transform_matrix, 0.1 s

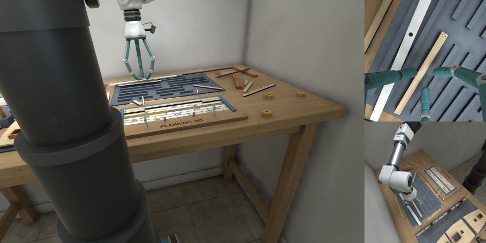R 541 -152 867, 0 0 -100, -100 10 0, 29, tips 0 -21 199, 18 10 200, -17 10 199. Base. Camera -240 -78 1070, 84 -25 -49, -32 -95 -6
matrix: -0.099 -0.995 0.000 0.541 -0.995 0.099 -0.002 -0.152 0.002 0.000 -1.000 0.867; gripper: 0.029; thumb: 0.000 -0.021 0.199; index: 0.018 0.010 0.200; middle: -0.017 0.010 0.199
base: 0.000 0.000 0.000

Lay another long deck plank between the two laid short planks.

matrix: -0.099 -0.995 0.001 0.540 -0.995 0.099 0.007 -0.151 -0.007 -0.001 -1.000 0.854; middle: -0.018 0.010 0.199
